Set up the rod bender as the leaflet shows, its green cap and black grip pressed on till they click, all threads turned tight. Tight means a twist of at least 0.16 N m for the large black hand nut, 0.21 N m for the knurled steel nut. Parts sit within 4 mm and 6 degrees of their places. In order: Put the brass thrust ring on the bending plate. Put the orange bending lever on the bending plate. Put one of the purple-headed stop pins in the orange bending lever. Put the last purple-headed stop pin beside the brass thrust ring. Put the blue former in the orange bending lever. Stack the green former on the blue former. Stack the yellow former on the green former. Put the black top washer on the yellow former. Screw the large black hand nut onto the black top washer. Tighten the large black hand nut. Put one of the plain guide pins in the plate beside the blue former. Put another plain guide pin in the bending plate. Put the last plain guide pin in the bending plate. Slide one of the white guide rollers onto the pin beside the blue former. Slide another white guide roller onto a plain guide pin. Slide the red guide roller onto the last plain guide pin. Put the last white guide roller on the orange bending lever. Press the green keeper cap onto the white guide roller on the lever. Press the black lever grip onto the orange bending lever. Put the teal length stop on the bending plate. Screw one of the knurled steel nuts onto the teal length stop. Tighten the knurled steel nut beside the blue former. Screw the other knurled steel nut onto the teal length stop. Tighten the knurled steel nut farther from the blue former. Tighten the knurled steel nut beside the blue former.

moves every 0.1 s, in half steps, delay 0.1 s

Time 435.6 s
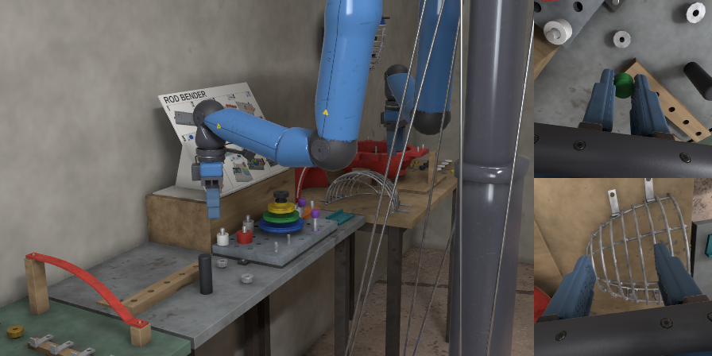C514 R598595714500600499450500414062e603556637 L469604594500600500509500400021e531557544

L560480583501488498500
L563482583501488498500
L563482583501490498500
L564480581500490500500
L567480580500488500500
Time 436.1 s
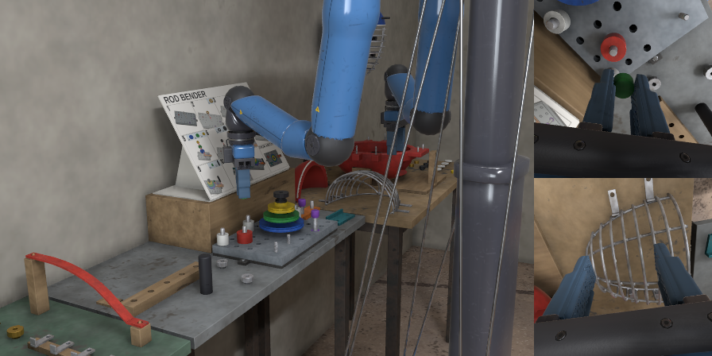C514 R598595714500600499450500414062e603556637 L486599617500600500520500402021e530555553

L567482580501488498500
L567486580501488498500
L567494580501488498500
L566504578503486499500
L563522575502482501500
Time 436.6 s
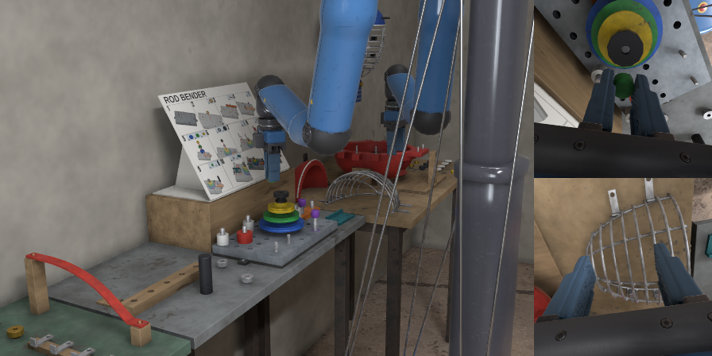C514 R598595714500600499450500414062e603556637 L505596639500600500531500405021e530552566

L557540569500480500500
L542558552501482498500
L527570532503482499500
L512562515503486499500
L502544504503492499500
